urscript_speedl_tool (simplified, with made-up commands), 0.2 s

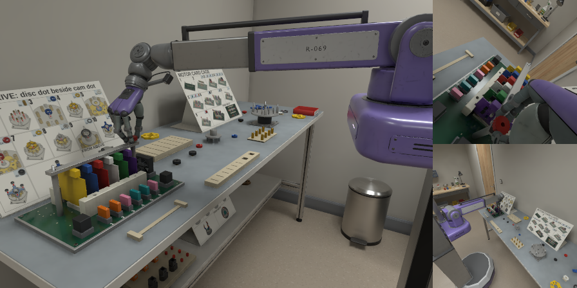R -231 253 812, 5 100 8, -45 9 -89, 20, tips 15 29 122, 25 63 123, 6 65 123, -8 30 72, -16 31 62. Base. Camera 394, 1 32 95, 100 -2 0

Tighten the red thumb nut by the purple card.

speedl(in_tool([-0.001, -0.001, -0.002, 0.00, 0.19, 2.10]), a=5)
rq_move(242)
set_thumb([0.000, 0.000, 0.000])
set_index([0.000, 0.000, 0.000])
set_middle([0.000, 0.000, 0.000])
set_ring([0.001, -0.003, -0.011])
set_little([-0.001, -0.001, -0.007])
set_base([0.000, 0.000, 0.00])
